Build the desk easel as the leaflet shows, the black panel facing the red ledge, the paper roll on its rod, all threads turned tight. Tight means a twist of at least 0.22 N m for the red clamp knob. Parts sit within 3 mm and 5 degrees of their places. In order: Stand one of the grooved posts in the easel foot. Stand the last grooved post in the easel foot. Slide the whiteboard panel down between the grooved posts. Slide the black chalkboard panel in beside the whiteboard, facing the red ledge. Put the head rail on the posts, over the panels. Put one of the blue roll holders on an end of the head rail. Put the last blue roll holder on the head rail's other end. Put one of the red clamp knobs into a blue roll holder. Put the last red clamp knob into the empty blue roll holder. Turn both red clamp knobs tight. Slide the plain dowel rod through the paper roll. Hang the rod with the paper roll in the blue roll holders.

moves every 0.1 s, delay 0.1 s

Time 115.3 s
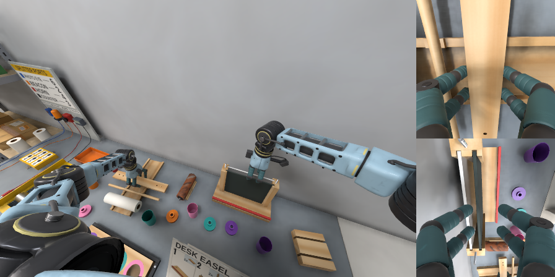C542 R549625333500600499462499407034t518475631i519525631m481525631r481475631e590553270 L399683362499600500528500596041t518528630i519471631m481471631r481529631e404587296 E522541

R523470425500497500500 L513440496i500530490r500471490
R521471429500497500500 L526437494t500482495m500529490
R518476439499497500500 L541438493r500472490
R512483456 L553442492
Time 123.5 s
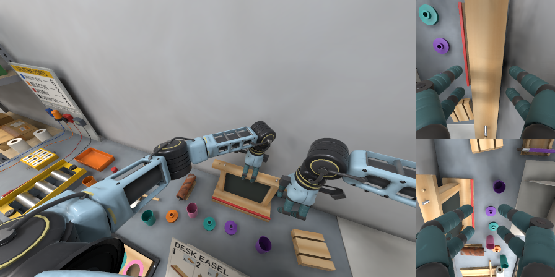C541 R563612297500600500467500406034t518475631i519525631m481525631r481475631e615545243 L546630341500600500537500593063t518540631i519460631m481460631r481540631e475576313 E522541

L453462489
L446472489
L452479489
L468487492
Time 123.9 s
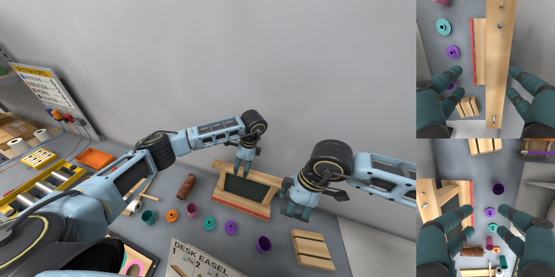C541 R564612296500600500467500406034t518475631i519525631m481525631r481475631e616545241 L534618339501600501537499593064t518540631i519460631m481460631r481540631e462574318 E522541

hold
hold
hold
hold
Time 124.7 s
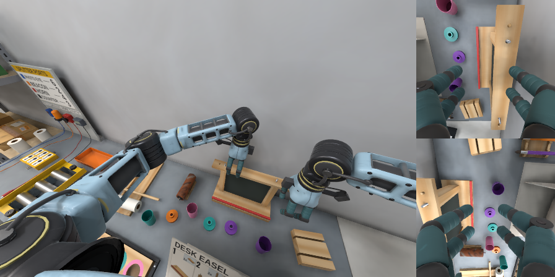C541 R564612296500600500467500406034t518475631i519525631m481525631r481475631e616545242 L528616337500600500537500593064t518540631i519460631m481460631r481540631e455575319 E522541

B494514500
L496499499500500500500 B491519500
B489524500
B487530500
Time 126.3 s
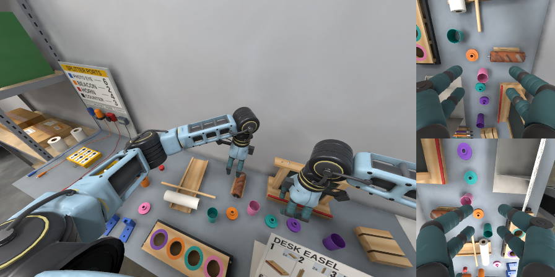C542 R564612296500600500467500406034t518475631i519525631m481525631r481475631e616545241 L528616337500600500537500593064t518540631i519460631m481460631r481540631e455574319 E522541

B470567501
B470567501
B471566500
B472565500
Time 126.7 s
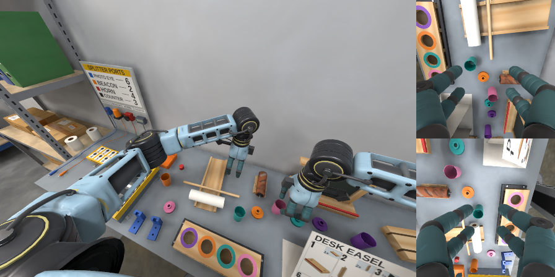C541 R564612296500600500467500406034t518475631i519525631m481525631r481475631e620545242 L529616337500600500537500593064t518540631i519460631m481460631r481540631e459574319 E522541

B472563501
B473561501
B474559501
B475557500
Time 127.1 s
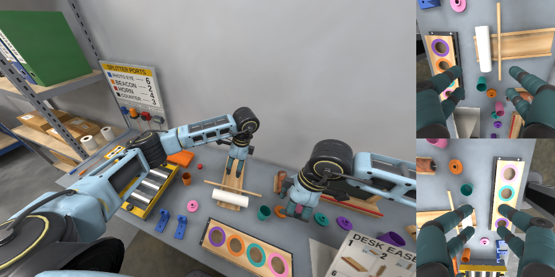C541 R564612296500600500467500406034t518475631i519525631m481525631r481475631e620545242 L529616337500600500537500593064t518540631i519460631m481460631r481540631e459574319 E522541

B477553500
B479549500
B480545501
B481541501
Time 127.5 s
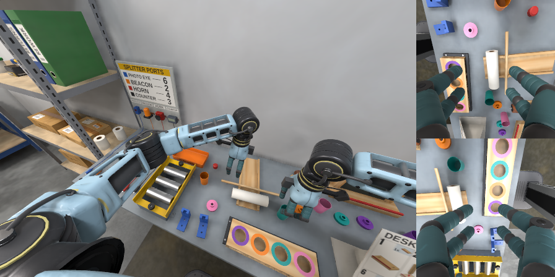C541 R565612296501600500467500406034t518475631i519525631m481525631r481475631e620545242 L529616337500600500537500593064t518540631i519460631m481460631r481540631e459574319 E522541

B484537500
B486532500
B489526500
L501500499 B491521500
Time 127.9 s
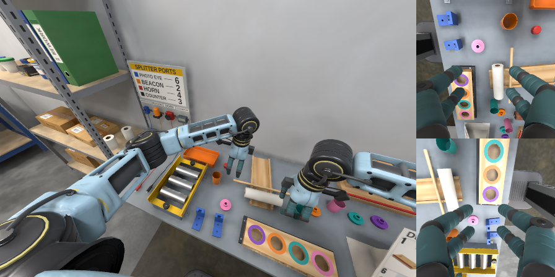C541 R565612296501600500467500406034t518475631i519525631m481525631r481475631e619545242 L529616337500600500537500593064t518540631i519460631m481460631r481540631e458574319 E522541

B493516500
B495510500
hold
hold
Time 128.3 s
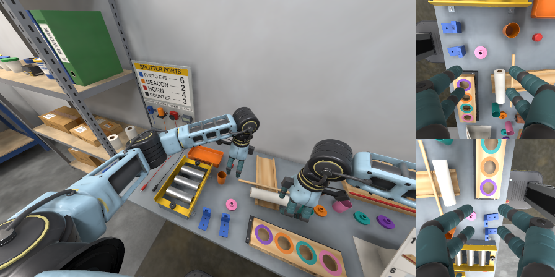C541 R565612296501600500467500406034t518475631i519525631m481525631r481475631e617545242 L529616337500600500537500593064t518540631i519460631m481460631r481540631e456574319 E522541

hold
hold
hold
hold
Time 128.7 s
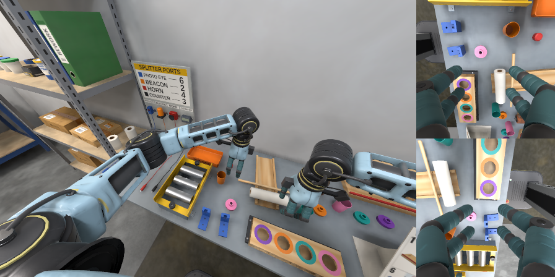C541 R564612296500600500467500406034t518475631i519525631m481525631r481475631e616545242 L528616337500600500537500593064t518540631i519460631m481460631r481540631e455575319 E521541

hold
hold
hold
hold
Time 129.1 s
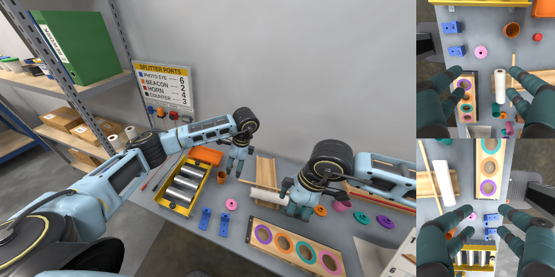C541 R564612296500600500467500406034t518475631i519525631m481525631r481475631e616545242 L528616337500600500537500593064t518540631i519460631m481460631r481540631e455575319 E522541

R499503499e500504501 L499503499e501503500
R499510499e500511501 L499510499e501511500
R499520499e500520501 L499520499e501520500
R499528499e500527501 L499528499e501527500
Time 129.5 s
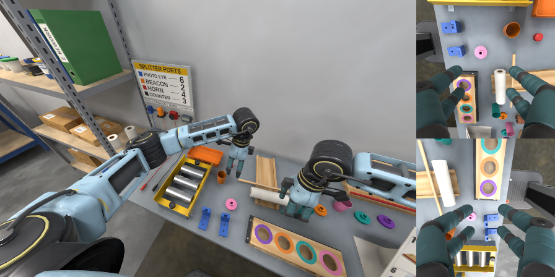C541 R564612296500600500467500406034t518475631i519525631m481525631r481475631e616545242 L528616337500600500537500593064t518540631i519460631m481460631r481540631e455575319 E522541

R499533499e500532502 L499534499e501531499
R499532499e500530502 L499532499e500529499
R499527499e500527501 L499527499e501526500
R499524499e499525501 L499523499e501525500
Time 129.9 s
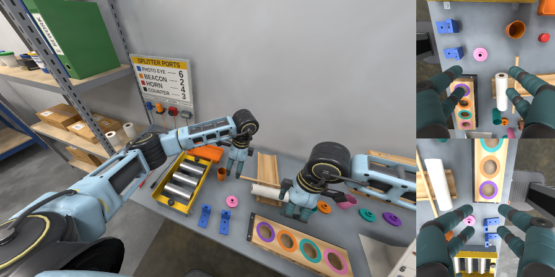C541 R564614296500600500467500406034t518475631i519525631m481525631r481475631e616545242 L528618337500600500537501593064t518540631i519460631m481460631r481540631e455574319 E522541

R499518499e499523500 L499518499e502523501
hold
hold
hold
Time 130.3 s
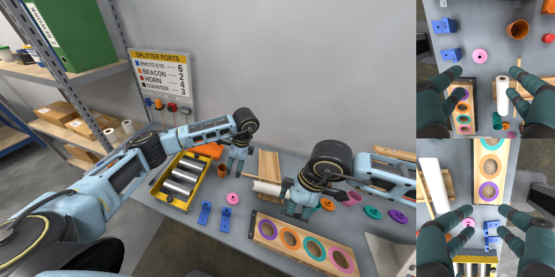C541 R564612296500600500467500406034t518475631i519525631m481525631r481475631e616545242 L528616337500600500537500593064t518540631i519460631m481460631r481540631e455574319 E522541

hold
L497510492500499500500t500497500i500502500m500503500r500498500
L494521484500497500500t500488500i500512500m500512500r500488500
L491534474500495500500t500488500m500512500
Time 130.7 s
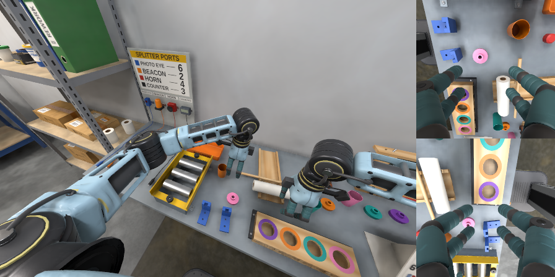C541 R564612296500600500467500406034t518475631i519525631m481525631r481475631e616545242 L528617336500600500537500593061t518538631i519461631m481461631r481539631e455575319 E522541

L490542467500494500500t500489500i500512500m500512500r500488500
R499500499 L489548462500494499500t500494499i500510498m500510498r500490498
L488550460500493499500t500497500i500504500m500504500r500496500
L488551459500493499500t500491498i500514497m500513497r500486497
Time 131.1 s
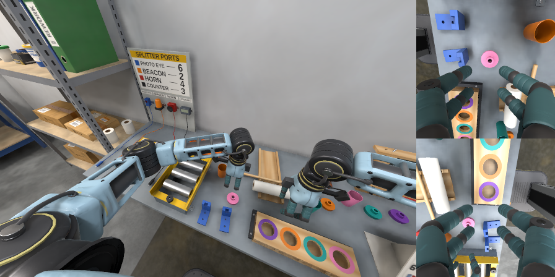C541 R564612296500600500467500406034t518475631i519525631m481525631r481475631e616545242 L526628328500600500532500595036t518526631i519473631m481474631r481526631e450582317 E522541

L488549460499493500500t500501501i500500501m500500501r500500501
L489543465499495500500t500502501m500498501r500503501
L491534472499496500500
L494521482
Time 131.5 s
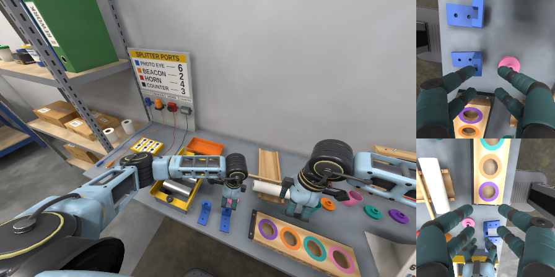C541 R564612296500600500467500406034t518475631i519525631m481525631r481475631e616545242 L522646315500600500524500597031t518525631i519477631m481477631r481523631e446590313 E522541

L497511490500498500500m500498500
Li500499500
hold
hold
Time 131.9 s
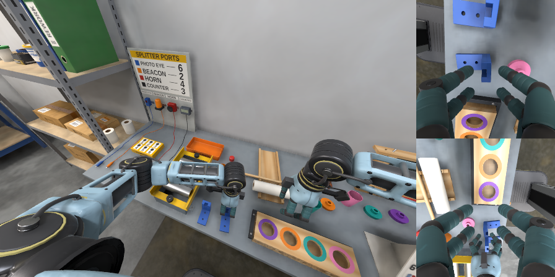C541 R564612296500600500467500406034t518475631i519525631m481525631r481475631e616545242 L521650311500600500522500598033t518525631i519475631m481475631r481525631e444593312 E522541

hold
hold
hold
L500499500
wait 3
L500509500
L499518500
L499527499
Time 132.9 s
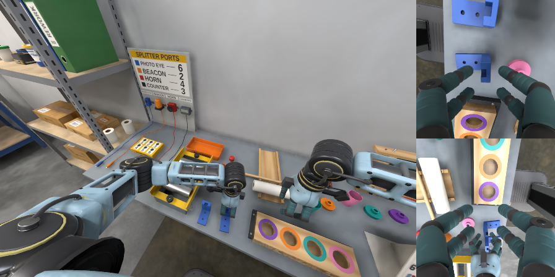C541 R564612296500600500467500406034t518475631i519525631m481525631r481475631e616545242 L521651312500600500522500598034t518525631i519475631m481475631r481525631e445593312 E522541

L499529499
L499525499
L499517499
L499510499
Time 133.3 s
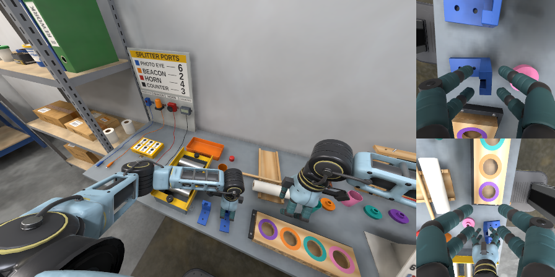C541 R564612296500600500467500406034t518475631i519525631m481525631r481475631e616545242 L521660312500600500522500598034t518525631i519475631m481475631r481525631e445595310 E522541

hold
hold
hold
hold
Lt500488500i500512500m500512500r500488500
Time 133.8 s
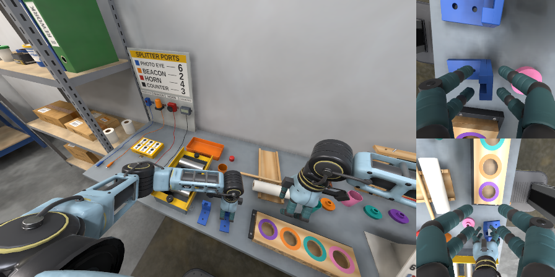C541 R564612296500600500467500406034t518475631i519525631m481525631r481475631e616545242 L521661311500600500522500598034t518525631i519475631m481475631r481525631e445596309 E522541

hold
Lt500494500i500506500m500506500r500494500
Lt500495498i500509497m500508497r500491497
Lt500489495i500518492m500517493r500483492
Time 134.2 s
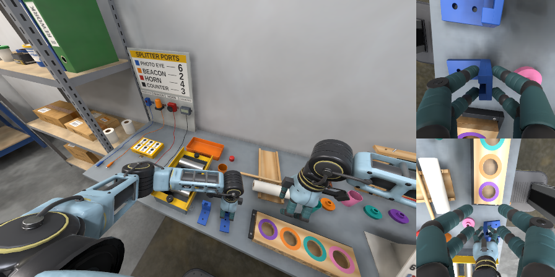C541 R564612296500600500467500406034t518475631i519525631m481525631r481475631e616545242 L521661311500600500522500598016t518516631i519484632m481484631r481516632e445596309 E522541

Lt500483492i500526487m500525488r500475487
L499497499r500476488
L499494499
L499483499
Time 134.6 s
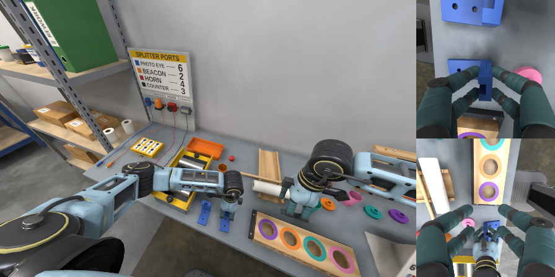C541 R564612296500600500467500406034t518475631i519525631m481525631r481475631e616545242 L521661311500600500522500598012t518514630i519486631m481486630r481514630e445596309 E522541

L499468500
R492503501 L499454500
R480510505 L497444499500499500500
R464519510 L486442500500492500500
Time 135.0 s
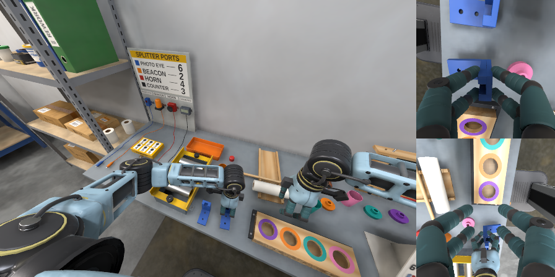C541 R563613296500600500467500406034t518475631i519525631m481525631r481475631e616545242 L521651312500600500522500598012t518514630i519486631m481486630r481514630e444594311 E522541

R449528516 L468445503500481500500
R439533519 L450451505499470500500
R433536520 L437456506499463500500
R430537520 L430462506499458500500
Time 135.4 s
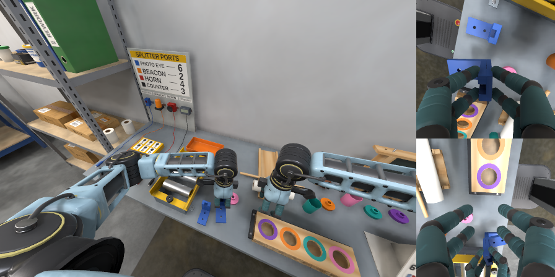C541 R548622302501600499467499406034t518475631i519525631m481525631r481475631e608548254 L511634313501600500501500600012t518514630i519486631m481486630r481514630e437589313 E522541

R430538520 L426467505499455501500
R430538520501501501500 L424473506499453501500
R431538520 L422480506499452502500
R431538520 L421487506499451502500
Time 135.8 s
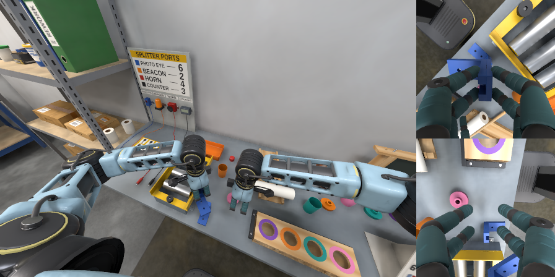C541 R527634309501600499467499406034t518475631i519525631m481525631r481475631e591556269 L488624315502600500453501589012t518514630i519486631m481486630r481514630e415582309 E522541

R431538520 L420493506500451502500
R437534519 L427498505500455501500
R447528515 L439500504500462501500
R463519510 L457500502500473501500
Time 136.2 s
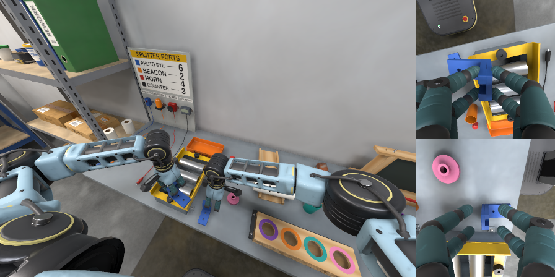C542 R509644315501600498467499406034t518475631i519525631m481525631r481475631e570565277 L467622317501600500419501558012t518514630i519486631m481486630r481514630e393568295 E522541

R480511506 L476500501500484501500
hold
R498502500
hold
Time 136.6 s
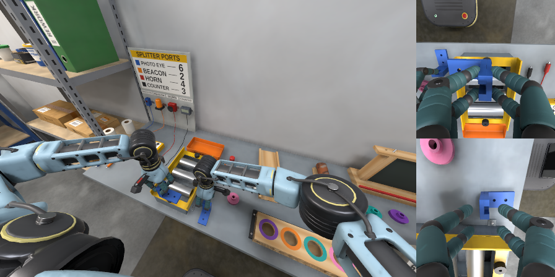C541 R499650318501600499466499406034t518475631i519525631m481525631r481475631e559570277 L456622318500600500407500537012t518514630i519486631m481486630r481514630e387558287 E522541

hold
hold
hold
R501499499
R503499499 L502499498
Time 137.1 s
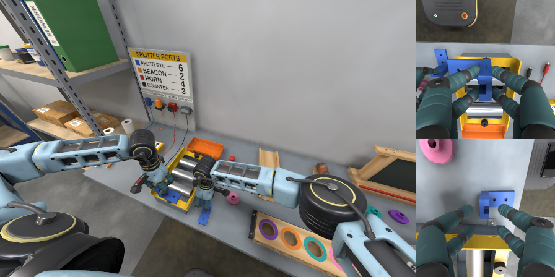C541 R499650318500600500466500406034t518475631i519525631m481525631r481475631e559570277 L456622318500600500407500537012t518514630i519486631m481486630r481514630e387557286 E522541

hold
hold
hold
hold
R502508499
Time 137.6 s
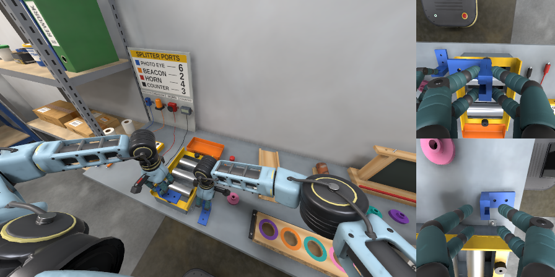C541 R499650318500600500466500406034t518475631i519525631m481525631r481475631e559569277 L456622318500600500407500537012t518514630i519486631m481486630r481514630e387557287 E522541

R503518499
R503526498
R502529498501500501500
R501525498
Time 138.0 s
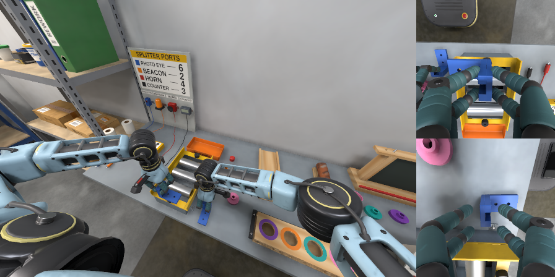C541 R500655318500600499466500406034t518475631i519525631m481525631r481475631e559572277 L456622318500600500407500537012t518514630i519486631m481486630r481514630e387557287 E522541

R500518498
R500509499
hold
hold
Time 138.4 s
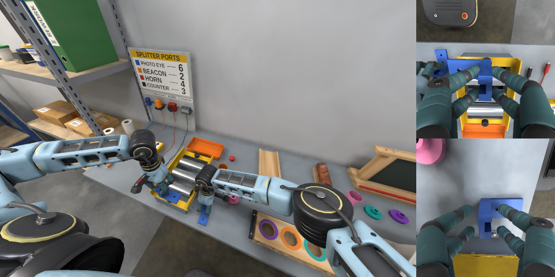C541 R500661318500600500466500406034t518475631i519525631m481525631r481475631e557576276 L456622318500600500407500537012t518514630i519486631m481486630r481514630e387557287 E522541

R501500499 Lt500486494m500524488r500477489
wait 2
Rt500512500i500489500m500488500r500511500
hold
Rt500508500i500489500r500511500
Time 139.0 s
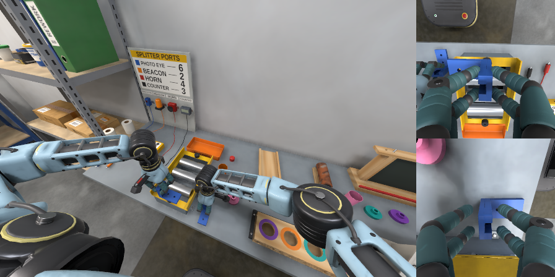C541 R500661318500600500466500406030t518477631i519523631m481523631r481477631e557576276 L456622318500600500407500537012t518514630i519486631m481486630r481514630e387557287 E522541

Rt500505498i500493498m500493498r500507498
Rt500510496i500485494m500485494r500515494
Rt500516492i500477488m500476488r500523488
R501497499i500477488m500476488r500524488
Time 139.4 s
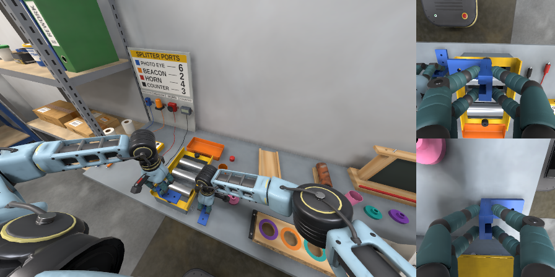C541 R500661318500600500466500406013t518486631i519515631m481515631r481485631e557576276 L456622318500600500407500537012t518514630i519486631m481486630r481514630e387557287 E522541

R501493499
R500481499t500514494m500477488
R500464498
R502448498500501500500
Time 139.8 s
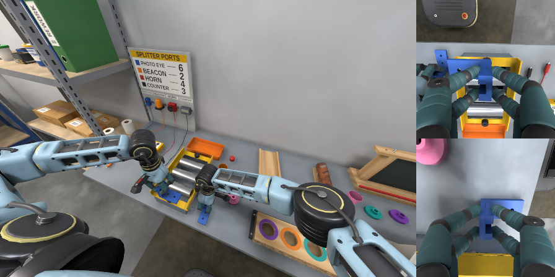C541 R500659318500600500466500406012t518487630i519515630m481514631r481486630e558575276 L456622318500600500407500537012t518514630i519486631m481486630r481514630e387557287 E522541

R507437497500503500500
R520435494499511500500e531461503
R539438489499520500500
R555443485499529500500
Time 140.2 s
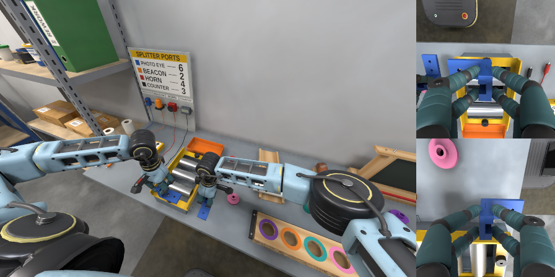C541 R501644318500600501464501407012t518487630i519515630m481514631r481486630e565565278 L456622318500600500407500537012t518514630i519486631m481486630r481514630e387557287 E522541

R564446482499534500500
R568447482499537500500
R569447481499538500500
R570448481499538499500
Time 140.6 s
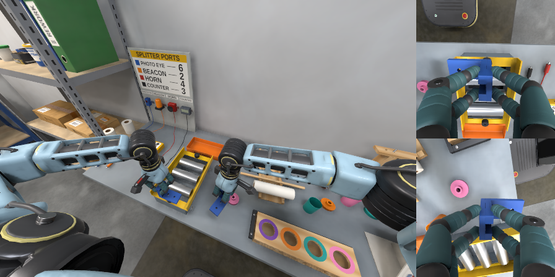C541 R520624313499600501434500425012t518487630i519515630m481514631r481486630e584553273 L456622318500600500407500537012t518514630i519486631m481486630r481514630e387557287 E522541

R570448481499538499500
R570448481499538499500
R570448481499538500500
R570448481499538500500
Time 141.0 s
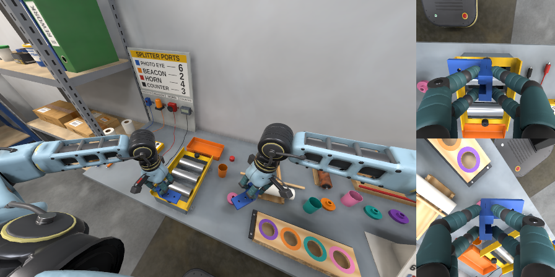C541 R539610308500600501412500453012t518487630i519515630m481514631r481486630e602545260 L456622318500600500407500537012t518514630i519486631m481486630r481514630e386557286 E522541

R570449481499538500500
R570449481499538500500e528484449
R570449481499538499500
R564453482499535499500
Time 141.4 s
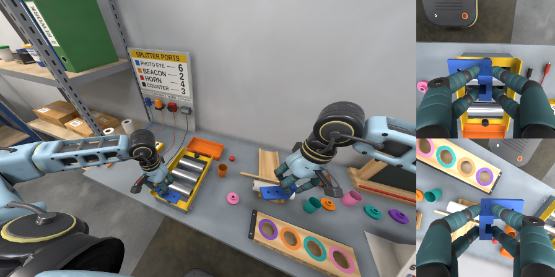C541 R564591302500600501400500498012t518487630i519515630m481514631r481486630e614539244 L456622318500600500407500537012t518514630i519486631m481486630r481514630e386557287 E522541

R554460485499530499500
R539471489499522500500
R523483493
hold
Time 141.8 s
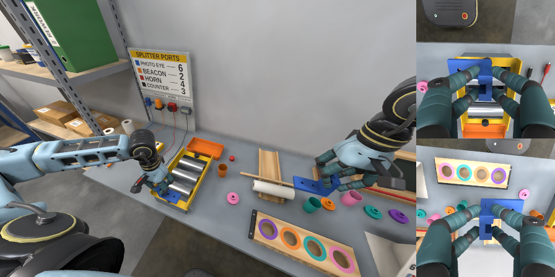C541 R581578297500600501405500532012t518487630i519515630m481514631r481486630e619536232 L455622318500600500407500537012t518514630i519486631m481486630r481514630e386557287 E522541

hold
hold
hold
hold
